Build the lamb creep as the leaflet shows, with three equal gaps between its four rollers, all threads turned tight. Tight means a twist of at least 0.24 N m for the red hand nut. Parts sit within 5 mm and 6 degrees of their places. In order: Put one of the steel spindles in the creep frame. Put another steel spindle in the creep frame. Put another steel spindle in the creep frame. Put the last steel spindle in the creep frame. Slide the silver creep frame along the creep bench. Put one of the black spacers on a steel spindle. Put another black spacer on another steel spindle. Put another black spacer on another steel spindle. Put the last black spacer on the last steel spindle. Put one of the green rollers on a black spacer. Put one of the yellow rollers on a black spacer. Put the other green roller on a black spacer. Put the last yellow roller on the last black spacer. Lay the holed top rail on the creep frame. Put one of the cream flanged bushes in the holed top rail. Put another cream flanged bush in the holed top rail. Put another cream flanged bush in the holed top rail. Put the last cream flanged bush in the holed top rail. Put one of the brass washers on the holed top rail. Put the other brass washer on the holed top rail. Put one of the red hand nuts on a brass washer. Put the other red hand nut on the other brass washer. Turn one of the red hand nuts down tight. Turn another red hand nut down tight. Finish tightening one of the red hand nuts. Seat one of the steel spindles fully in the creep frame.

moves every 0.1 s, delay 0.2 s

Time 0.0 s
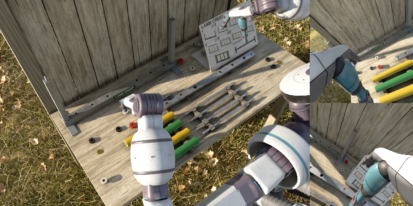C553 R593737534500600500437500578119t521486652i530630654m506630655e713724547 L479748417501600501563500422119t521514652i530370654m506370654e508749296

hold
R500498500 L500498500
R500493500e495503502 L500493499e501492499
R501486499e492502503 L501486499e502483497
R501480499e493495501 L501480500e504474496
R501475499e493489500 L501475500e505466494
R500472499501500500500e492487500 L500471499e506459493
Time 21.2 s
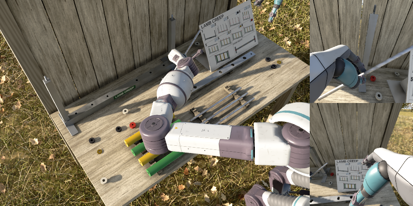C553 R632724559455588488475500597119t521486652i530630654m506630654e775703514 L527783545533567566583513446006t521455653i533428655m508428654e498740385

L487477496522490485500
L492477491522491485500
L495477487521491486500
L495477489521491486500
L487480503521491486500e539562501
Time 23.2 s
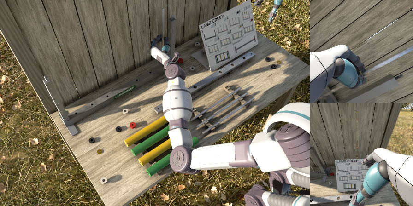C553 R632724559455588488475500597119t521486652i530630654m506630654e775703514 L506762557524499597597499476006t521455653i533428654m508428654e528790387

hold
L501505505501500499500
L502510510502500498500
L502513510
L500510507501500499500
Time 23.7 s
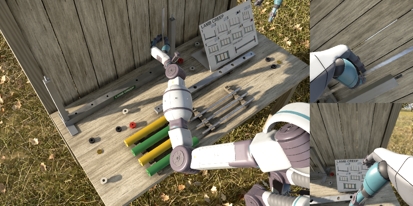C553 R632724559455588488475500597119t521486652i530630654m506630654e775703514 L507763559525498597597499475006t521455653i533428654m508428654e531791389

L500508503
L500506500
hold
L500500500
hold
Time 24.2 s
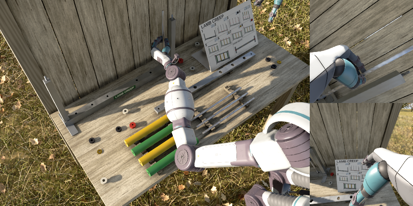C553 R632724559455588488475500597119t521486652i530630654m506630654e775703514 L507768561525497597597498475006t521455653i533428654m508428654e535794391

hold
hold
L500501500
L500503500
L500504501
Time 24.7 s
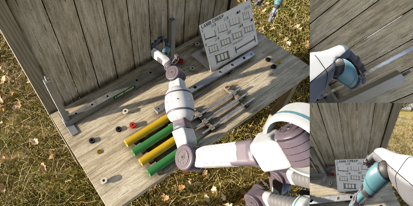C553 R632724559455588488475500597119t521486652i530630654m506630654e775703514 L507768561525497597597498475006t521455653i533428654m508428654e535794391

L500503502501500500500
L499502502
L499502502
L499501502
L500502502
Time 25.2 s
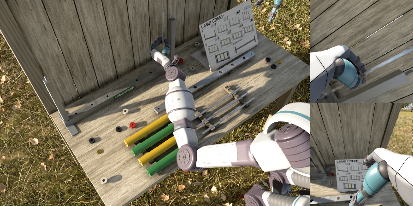C553 R632724559455588488475500597119t521486652i530630654m506630654e775703514 L506770562525496597597498475006t521455653i533428654m508428654e537795392

L500503500i498510496m500508497
L501504498
L501504498
L501504498
L501504499501500500500
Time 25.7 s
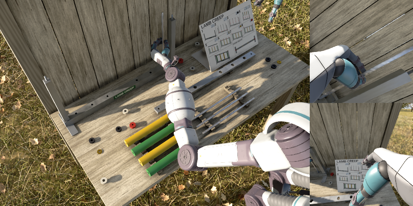C553 R632724559455588488475500597119t521486652i530630654m506630654e775703514 L507772562525496597597498475006t521455653i533428654m509428654e538796392

L501505499
L501505499
L500505499
L500504500
L500504500
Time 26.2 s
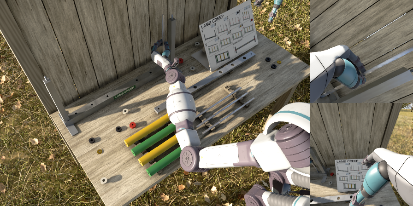C553 R632724559455588488475500597119t521486652i530630654m506630654e775703514 L507775562525495597597498475006t521455653i533428654m509428654e541799392

L500504500
L500505500
L500505500e501501500
L500505500
L500505500
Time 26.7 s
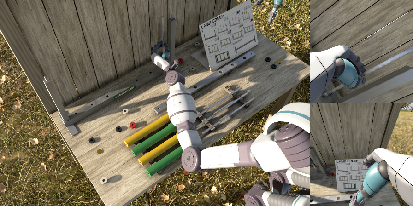C553 R632724559455588488475500597119t521486652i530630654m506630654e775703514 L507777562525495597597498475006t521455653i533428654m509428654e542800392

L501505500
L501505500
L500503500
L500503500
hold
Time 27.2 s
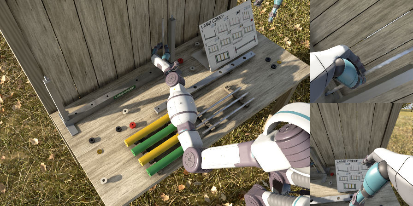C553 R632724559454588488475500597119t521486652i530630654m506630654e775703514 L507780562525495597597498475006t521455653i533428654m509428654e544801393

L500502500
hold
L500500500
hold
hold
hold
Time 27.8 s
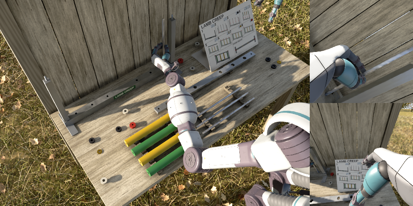C553 R632724559454588488475500597119t521486652i530630654m506630654e775703514 L507780562525495597597498475006t521455653i533428654m509428654e544801393

L500500500
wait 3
Lt503484495
L500501500t501492498i500505499m500504499
L500502500t500501500i500499500m500501500
L500503500m500499500
hold
Lt500500499i500499500m500499500
Lt500501500i500498500m500498500
Lt500506500i500494500m500494500
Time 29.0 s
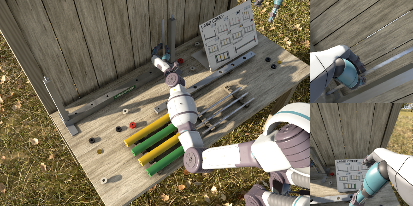C553 R632724559454588488475500597119t521486652i530630654m506630654e775703514 L507780562525495597597498475010t521457653i533427654m509426654e544801393

Lt500509500i500492500m500492500
Lt500508500
Li501496500
hold
hold
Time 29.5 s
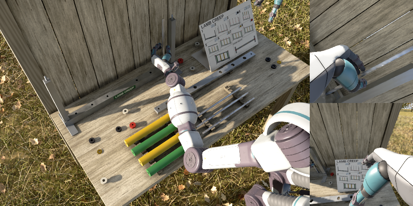C553 R632724559454588488475500597119t521486652i530630654m506630654e775703514 L507780562525495597597498475027t521465653i533419654m509418654e544801393

hold
hold
hold
L500500499
L499500492499500501500
L497501481
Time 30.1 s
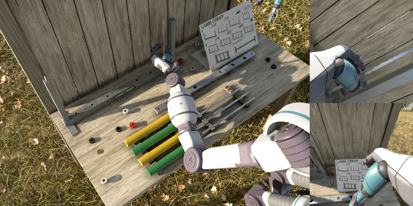C553 R632724559454588488475500597119t521486652i530630654m506630654e775703514 L507780562525495597597498475028t521466653i534418654m509418654e544801393

L504503469495502504500
L518506462488505508500e460481452
L529507462483508512500
L536509466481509514500
L537510469480510514500
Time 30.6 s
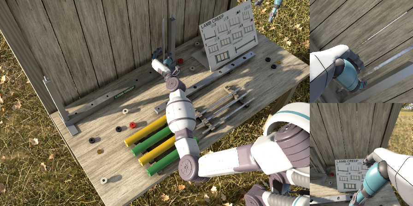C553 R632724559454588488475500597119t521486652i530630654m506630654e775703514 L513783547529512595595504470028t521466653i534418654m509418654e531795374

L538510470479510514500e453447477
L538509470479510514500e459448485
L538509470479509514500e467453492
L539510470479510514500e473459497
L539509470479510514500e478463503
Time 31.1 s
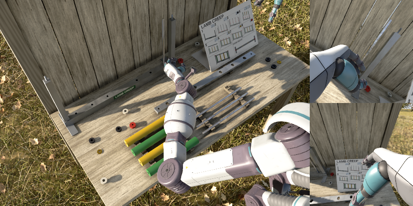C553 R632724559454588488475500597119t521486652i530630654m506630654e775703514 L533791530534551579588513454028t521466653i534418654m509418654e511773363

L539510471479510514500e483469508
L539509472479509514500e488474514
L540510472478509514500e491479520
L541510473478509514500e494483526
L541511473479510514500e498487531
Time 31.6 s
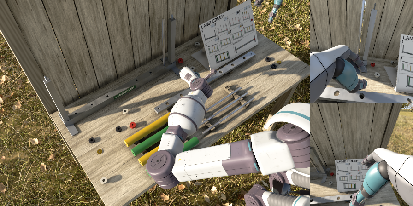C553 R632724559455588488475500597119t521486652i530630654m506630654e775703514 L550797515528580553577514438028t521466653i534418654m509418654e503759367

L541510473479509514500e500489535
L541511473479509514500e504492541
L541511473479509514500e507494546
L535515476481508512500e510499542
L527520483486506509500e511504532
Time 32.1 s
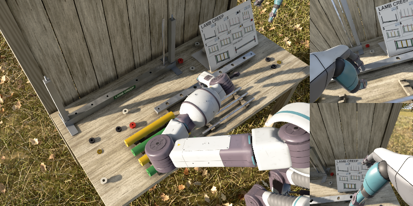C553 R632724559455588488475500597119t521486652i530630654m506630654e775703514 L570804499511598518564507424028t521466653i534418654m509418654e504755385

L516522490491504506500e509507519
L507519495e507507509
L502512499
hold
hold
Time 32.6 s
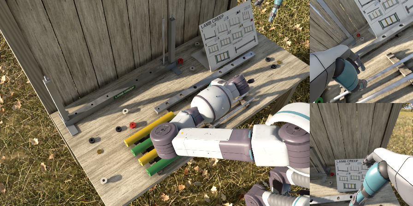C553 R632724559455588488475500597119t521486652i530630654m506630654e775703514 L579814492500600500558500418028t521466653i534418654m509418654e508758393

L500500500
hold
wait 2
L499500500
hold
hold
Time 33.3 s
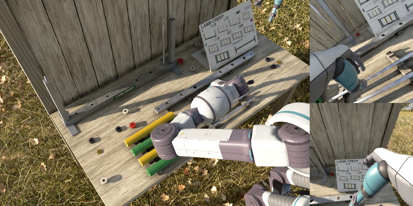C553 R632724559454588488475500597119t521486652i530630654m506630654e775703514 L579814492500600500558500418028t521466653i534418654m509418654e508758393

L500501500
L500507500t500499500m500501500
L501514500t501493499i499503500m500504499
L501523500t500499500i499500500m500501500
L500527500t501493499i499504499m500503499e504510497
L500523499t500503501i501500500m500499500e503507498
